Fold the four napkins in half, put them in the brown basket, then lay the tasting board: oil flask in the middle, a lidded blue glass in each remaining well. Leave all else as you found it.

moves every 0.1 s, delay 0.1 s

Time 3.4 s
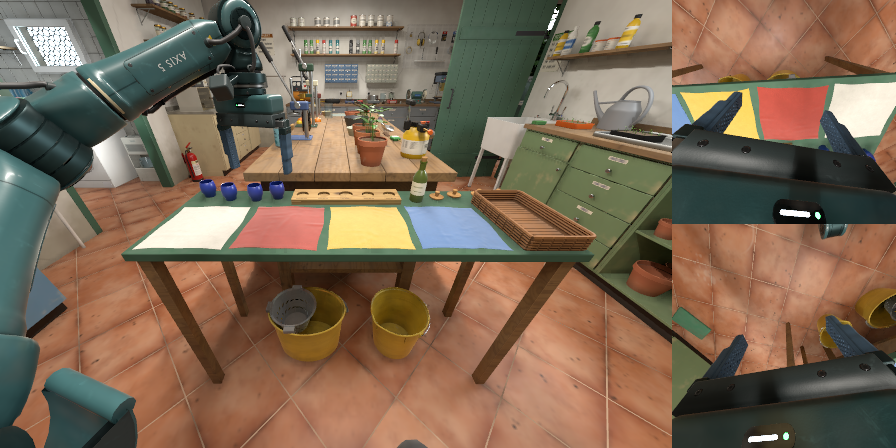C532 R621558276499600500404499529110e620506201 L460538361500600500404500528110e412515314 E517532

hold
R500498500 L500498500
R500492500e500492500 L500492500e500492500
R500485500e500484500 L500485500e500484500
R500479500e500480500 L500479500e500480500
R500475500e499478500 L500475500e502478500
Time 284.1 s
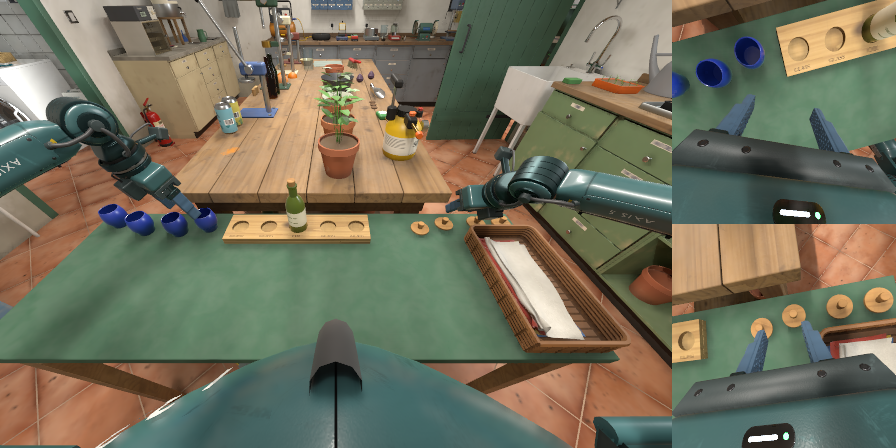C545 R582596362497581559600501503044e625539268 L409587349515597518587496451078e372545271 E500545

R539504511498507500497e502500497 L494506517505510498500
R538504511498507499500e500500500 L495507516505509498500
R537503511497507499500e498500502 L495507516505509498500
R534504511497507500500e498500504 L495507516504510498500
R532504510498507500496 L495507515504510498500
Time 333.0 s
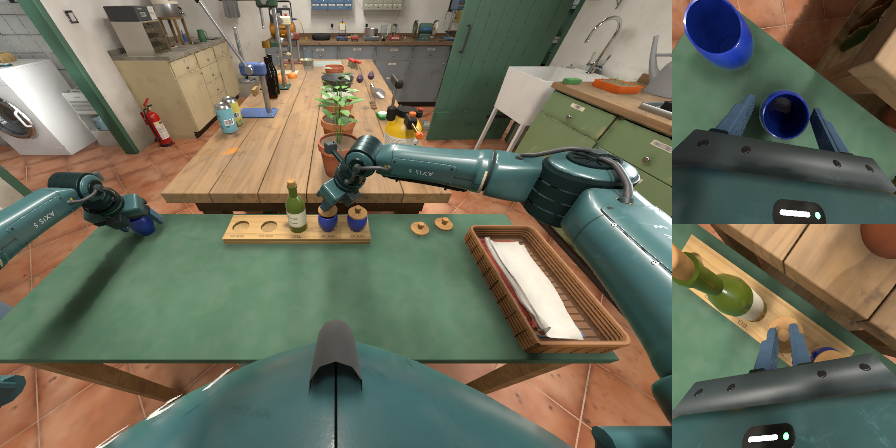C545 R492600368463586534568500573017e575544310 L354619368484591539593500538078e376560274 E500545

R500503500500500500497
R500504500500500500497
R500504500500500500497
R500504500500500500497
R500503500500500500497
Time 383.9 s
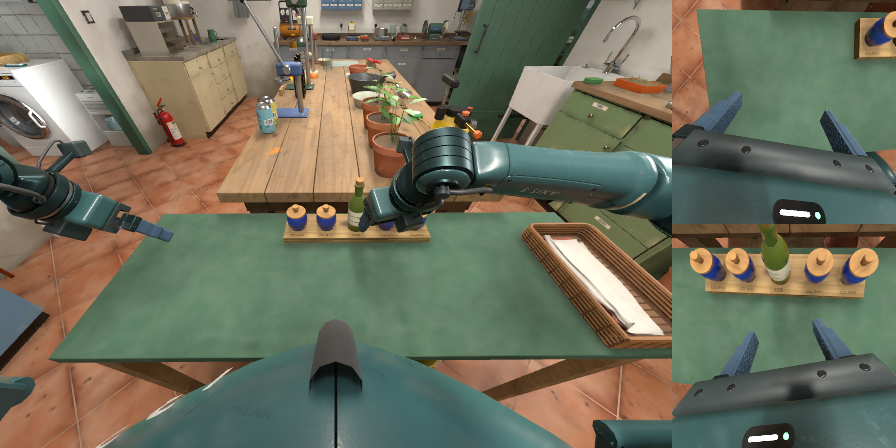C545 R526581332488589544596499527083e606539294 L402581327511591541597500475110e363536237 E500545

R536500495499500500507
R535500495499500500500
R535500495499500499506
R535500496
R534501496499500500506
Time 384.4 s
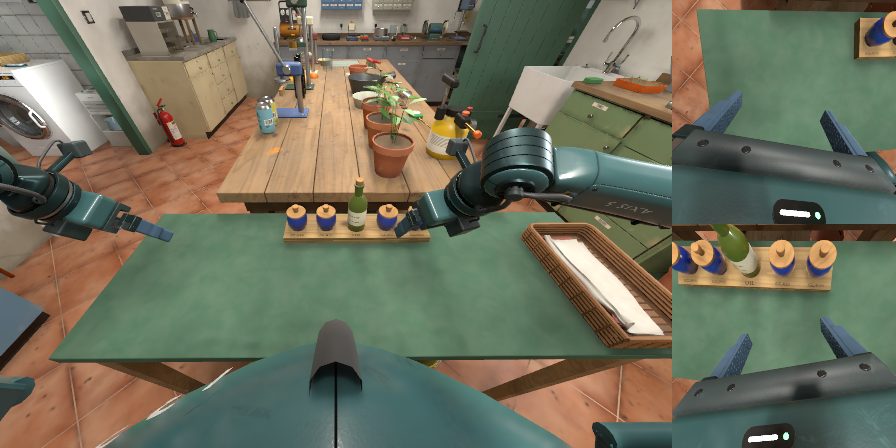C545 R546581329489590543596499527096e621539276 L402581327511591541597500475110e363536237 E500545

R533501497
R531500497499501499504
R528500498
R525500499499500500503
R521500499499500500500
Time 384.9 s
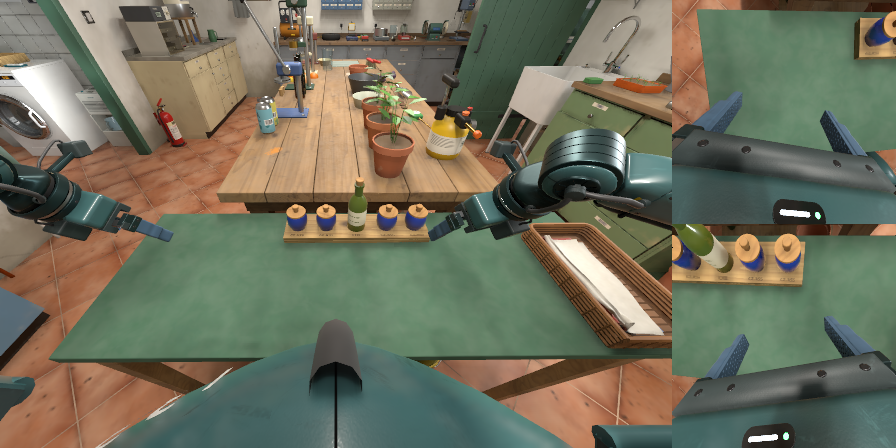C545 R562581328489590541596500526109e628539261 L402581327511591541597500475110e363536237 E500545

R517500499
R513500500
R508500500
R504500500
hold
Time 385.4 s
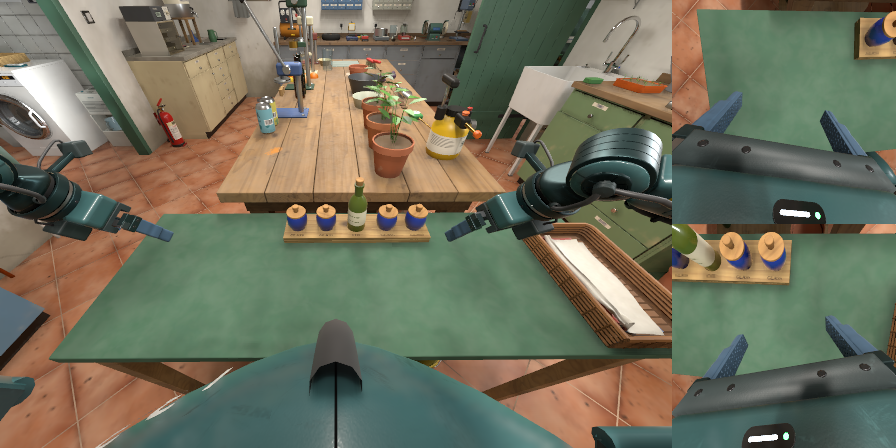C545 R568581327489591541596500526109e630539255 L402581327510591541597500475110e363536237 E500545

hold
hold
hold
hold
hold
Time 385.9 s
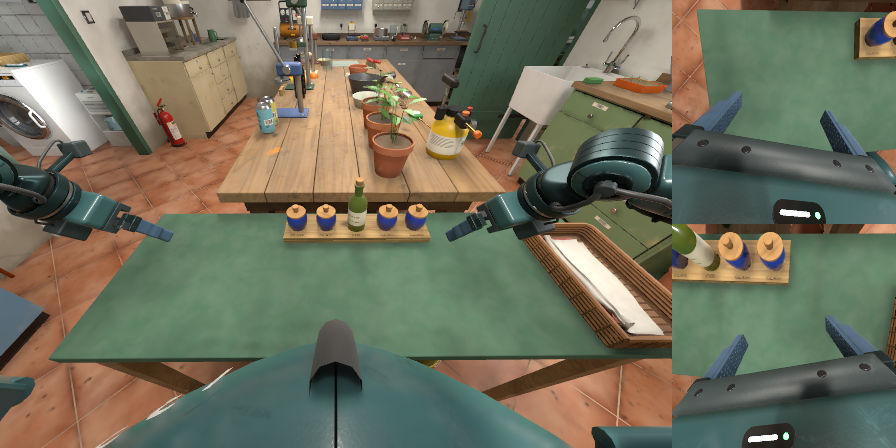C545 R568581327489591541596500526109e630539255 L402581327510591541597500475110e363536237 E500545

hold
hold
hold
hold
hold
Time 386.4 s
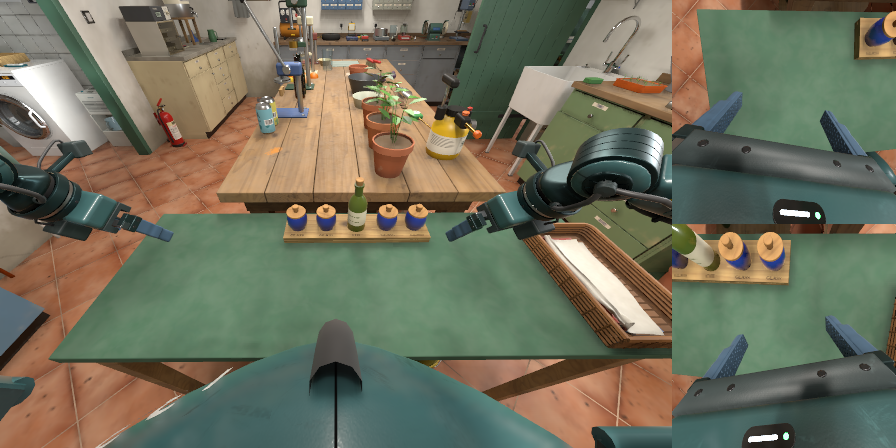C545 R568581327489591541596500526109e630539255 L402581327510591541597500475110e363536237 E500545

done
